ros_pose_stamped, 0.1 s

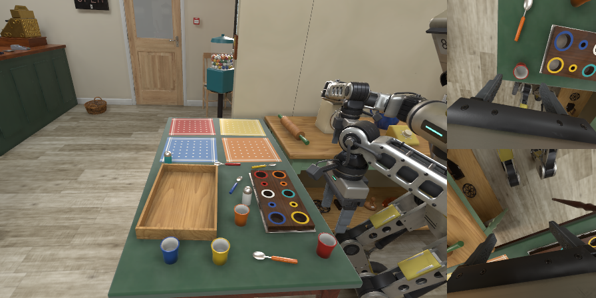R 326 -100 149, 0 0 -100, 0 100 0, 110. L 459 264 138, 0 -1 -100, 8 -100 0, 77. Base. Camera 704 740 543, 6 -88 -46, -99 -9 4
right_pose: {position: {x: 0.3264, y: -0.1002, z: 0.1491}, orientation: {x: 0.000, y: -1.000, z: 0.000, w: 0.000}}
right_gripper: {position: 0.1100}
left_pose: {position: {x: 0.4592, y: 0.2637, z: 0.1377}, orientation: {x: 0.999, y: 0.042, z: -0.002, w: 0.002}}
left_gripper: {position: 0.0770}
base: {forward: 0.0000, left: 0.0000, turn_left: 0.000}

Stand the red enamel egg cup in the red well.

left_pose: {position: {x: 0.4621, y: 0.2665, z: 0.1367}, orientation: {x: 0.999, y: 0.042, z: 0.002, w: 0.001}}
left_gripper: {position: 0.0740}
